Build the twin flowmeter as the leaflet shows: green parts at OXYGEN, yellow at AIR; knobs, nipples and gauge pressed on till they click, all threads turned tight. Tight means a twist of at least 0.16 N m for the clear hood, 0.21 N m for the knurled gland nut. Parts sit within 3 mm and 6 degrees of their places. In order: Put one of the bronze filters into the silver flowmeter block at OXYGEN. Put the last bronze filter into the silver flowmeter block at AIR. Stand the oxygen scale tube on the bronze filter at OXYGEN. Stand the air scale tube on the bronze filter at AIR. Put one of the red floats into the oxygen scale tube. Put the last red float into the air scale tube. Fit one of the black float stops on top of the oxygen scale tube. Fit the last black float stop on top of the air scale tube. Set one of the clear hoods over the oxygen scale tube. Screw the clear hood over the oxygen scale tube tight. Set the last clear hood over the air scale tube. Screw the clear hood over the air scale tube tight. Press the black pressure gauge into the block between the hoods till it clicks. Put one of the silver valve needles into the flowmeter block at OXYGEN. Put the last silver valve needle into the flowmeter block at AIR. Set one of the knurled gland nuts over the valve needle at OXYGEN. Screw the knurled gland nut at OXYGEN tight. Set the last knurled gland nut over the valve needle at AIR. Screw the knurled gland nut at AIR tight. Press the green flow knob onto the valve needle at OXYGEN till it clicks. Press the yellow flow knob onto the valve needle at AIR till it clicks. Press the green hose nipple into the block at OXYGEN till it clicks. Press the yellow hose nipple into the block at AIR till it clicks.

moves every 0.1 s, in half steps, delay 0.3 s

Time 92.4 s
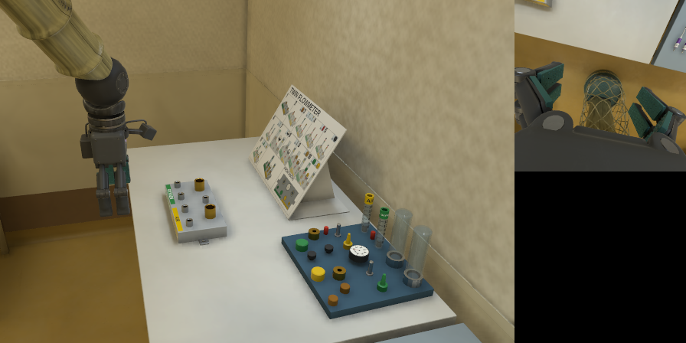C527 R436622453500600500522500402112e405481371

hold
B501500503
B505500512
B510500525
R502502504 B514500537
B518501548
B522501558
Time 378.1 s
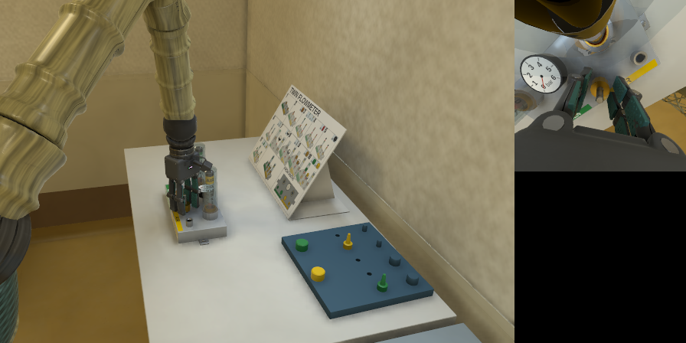C527 R454674537501600500446500416039e455515472

R498500500498394500500e574532475
R498500500500394500500
R500500500500394500500e568538477
R500498500500392500500
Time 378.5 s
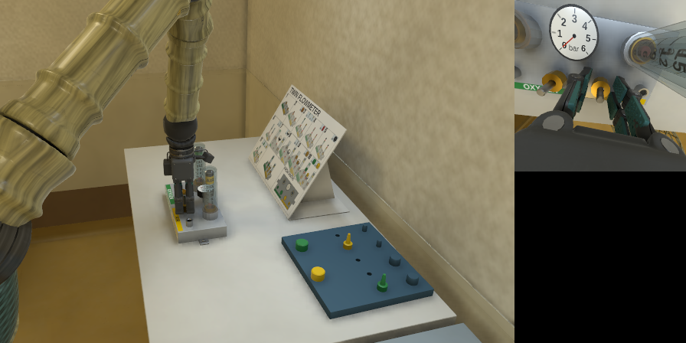C527 R455674537500600500525500403039e471520467

R500500500500392500500e559542479
R498500500500394500500
R498500500500394500500e549542482
R500500500500418500500
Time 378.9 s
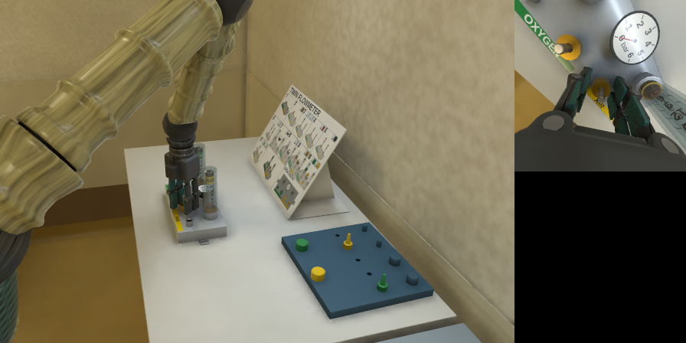C527 R454674537500600500588500452039e486528461

R500500500500460500500
R498500500
hold
R500500500500502500483
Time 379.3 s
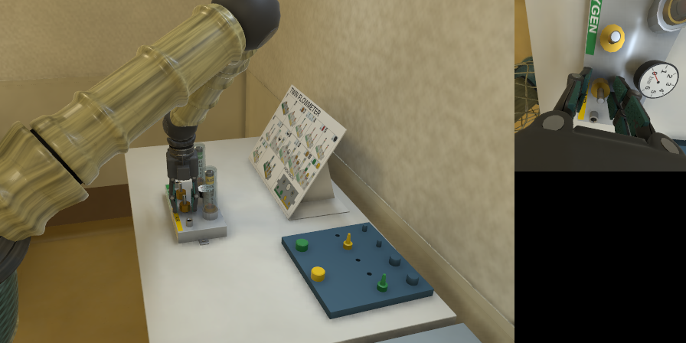C527 R455674537500600500597500524039e496536457

hold
R500500500500500500500
hold
R498500500500524500500e493494504
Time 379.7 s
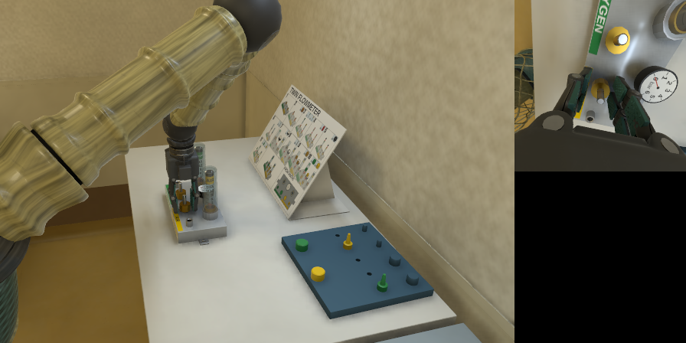C527 R454674537500600500596500528037e496537457

R498500500500568500493
R498500500500598500504e459464517
R498500500500608500500
R496500499500608500500e443460520
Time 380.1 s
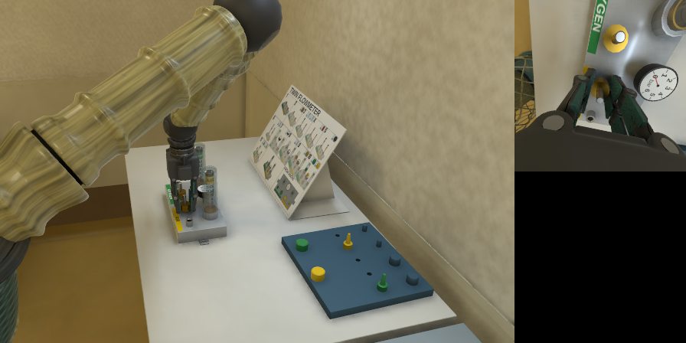C527 R455674537500600500598500522027e496536457

R496500499500608500500
R496500499500608500500e436462522
R496502499500608500500
R496502499500610500500e428468526
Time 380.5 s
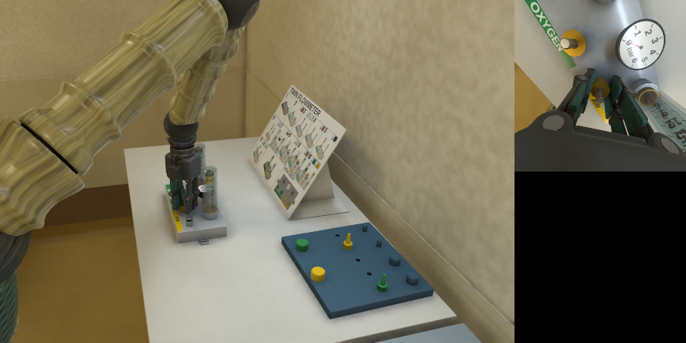C527 R455674537500600500585500447027e486528461

R496502499500608500500
R496502501500608500500
R496502501498608500500e426480525
R496502501498608500500e429484522
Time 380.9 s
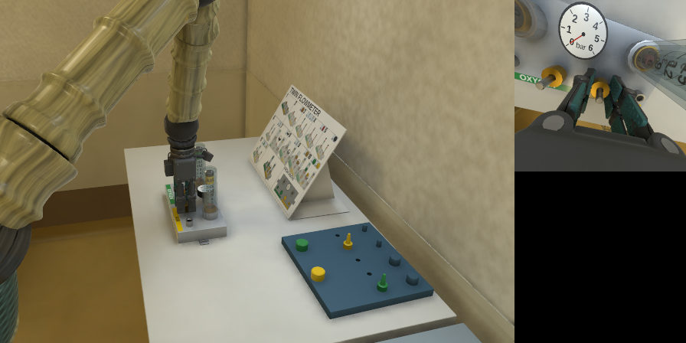C527 R455674537500600500518500402027e472520466

R496502501500608498500e427488522
R498502500500586498500
R498502500500544500500
hold
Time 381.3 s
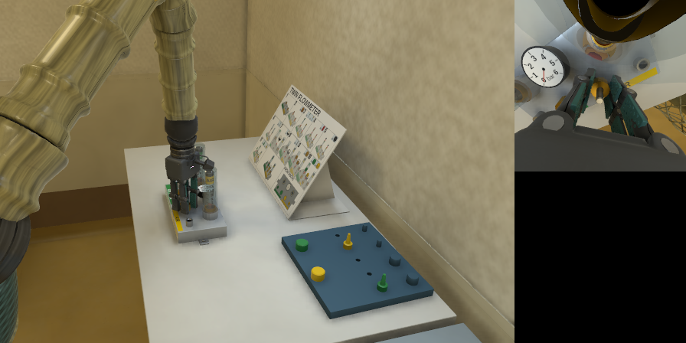C527 R455674537500600500441500419027e456515472

hold
R498502500500502500513
hold
hold
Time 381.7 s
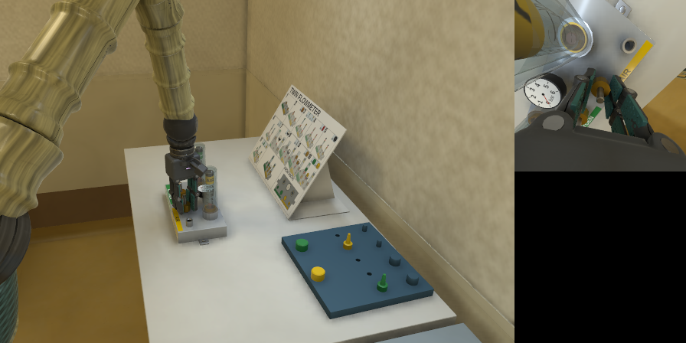C527 R455674537500600500415500447027e449514474

hold
hold
hold
hold
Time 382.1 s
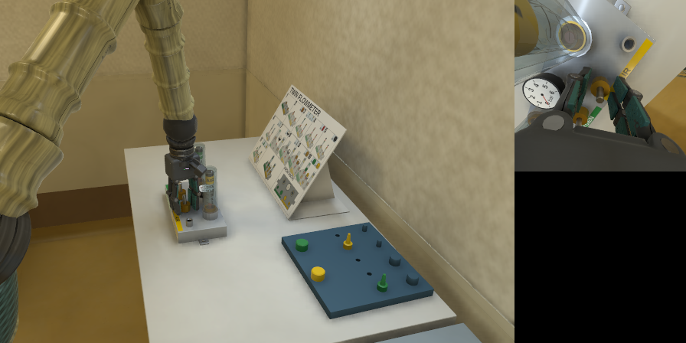C527 R454674537500600500415500448040e449514474

R500500498500500500481
hold
R500498500
hold
hold
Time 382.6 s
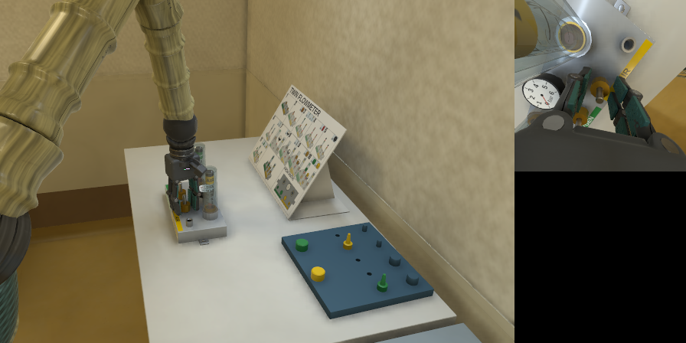C527 R454674537500600500415500448036e449514474

R498498500500500500493
R498498500500514500504
R498498500500540500500
R498500500500546500500
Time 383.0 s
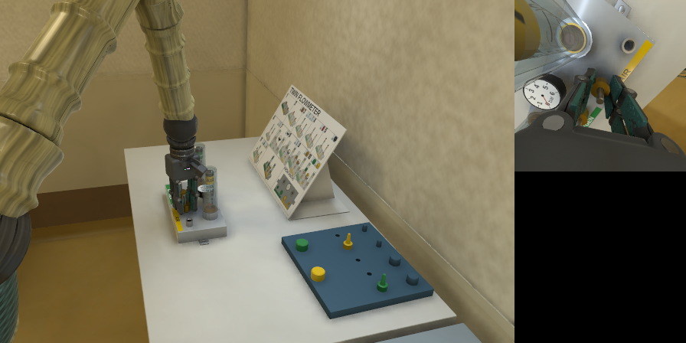C527 R455674537500600500415500448027e449514474

R498500500500528500500
hold
hold
hold
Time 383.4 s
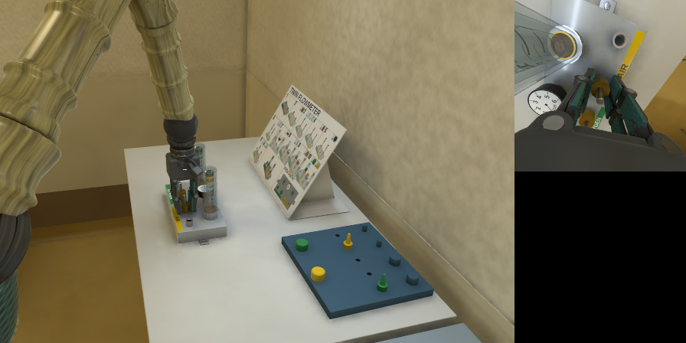C527 R455674537500600500406500467027e445514475

hold
R498500500500504500514
hold
hold
hold
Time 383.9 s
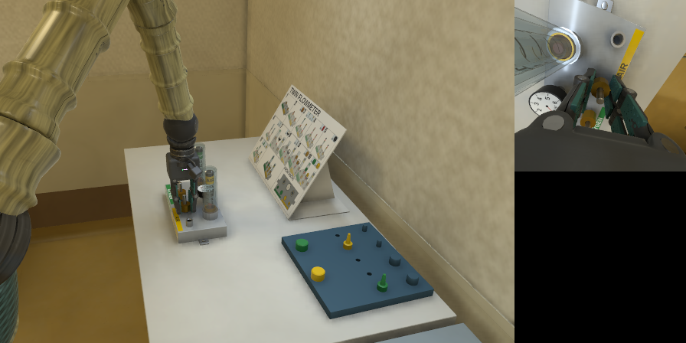C527 R455674537500600500405500469027e444514475

hold
hold
R500480500
R500456500
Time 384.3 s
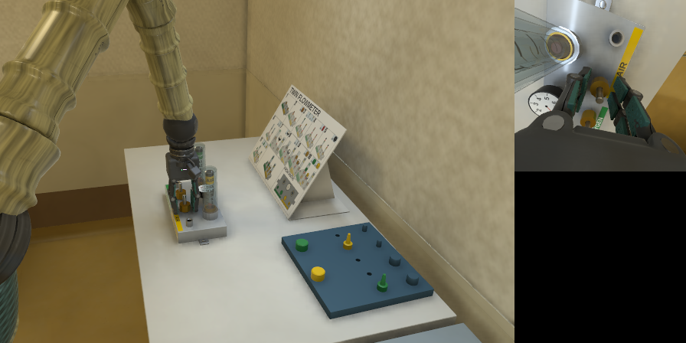C527 R454674537500600500405500470041e444514475

R500428498e499454461
R500408498e498442449
R500396500e492438444
R500392500e489440441
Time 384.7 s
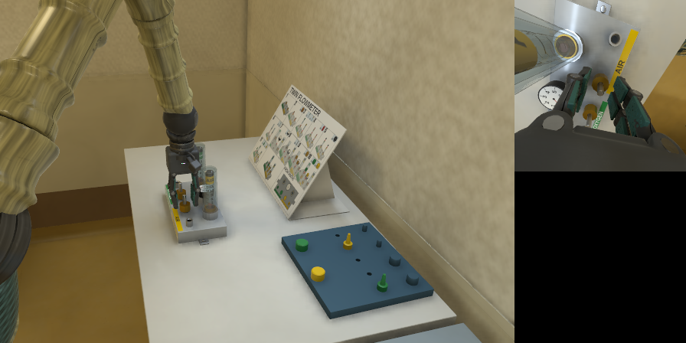C527 R454668537500600500405500470041e443511473

R502394500e491446440
R508402498e496454443
R519418493e504462451
R530438488500498500508e514472457
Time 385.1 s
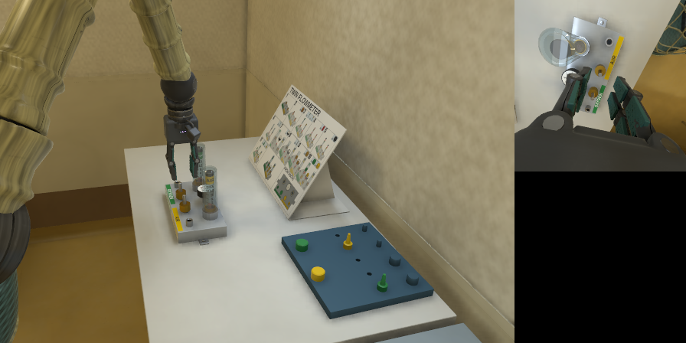C527 R454645537500600500405500470041e441498461

R538462486500486500500e531484466
R541484483498474500500e547496472
R552502479498466500500e560506477
R562516476500462500500e569512479
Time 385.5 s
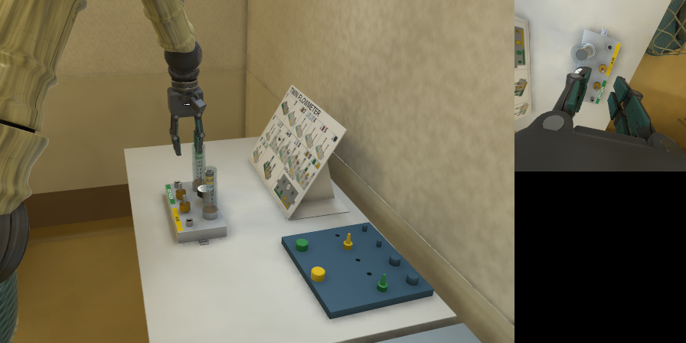C527 R459628535500600501405500468041e442489450

R569528472500462500500e575518479
R574540467500462500500e578526482
R576544466500462498500e578530481
R577544468500462498500
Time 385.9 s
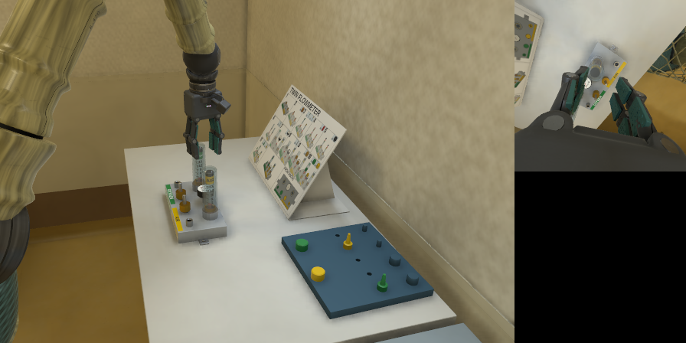C527 R471629530500600500417500444049e454489444

R579544468500464500500
R578544466500464500500
R576542466500462500500e576538473
R577542468500462500500e577542468
